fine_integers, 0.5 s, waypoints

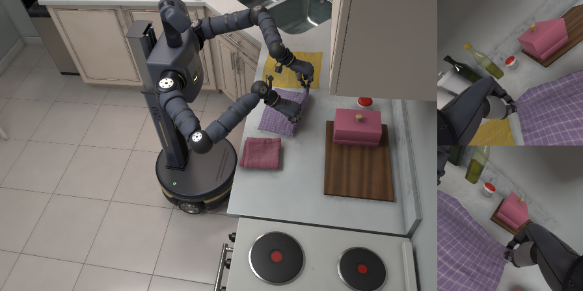R 625 -236 982, 20 -2 -98, 98 -2 20, 0, tips 14 38 125, 17 51 125, 6 45 63, -10 43 56, -22 42 51. L 653 -15 984, 18 -1 -98, -98 2 -18, 0, tips 15 -39 125, 16 -54 126, 7 -45 63, -10 -43 56, -22 -42 51. Base. Camera 710 -1360 2196, -24 60 -77, 96 24 -11
62529,-23642,98175,21303,20889,1958,0,1411,3815,12476,1738,5065,12545,639,4495,6262,-983,4265,5598,-2200,4152,5111,65320,-1527,98379,-21056,21502,-2040,0,1496,-3940,12549,1620,-5377,12620,656,-4491,6267,-1000,-4293,5596,-2197,-4191,5064,0,0,0

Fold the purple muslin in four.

59032,-23401,98326,20907,19945,3092,0,1728,6226,11499,2056,2749,11458,640,4446,6299,-993,4274,5580,-2160,4132,5136,61564,-1067,98530,-20124,21123,-3376,37,1780,-6518,11469,2115,-2817,11525,657,-4463,6327,-1018,-4316,5591,-2151,-4161,5086,-1,0,-10
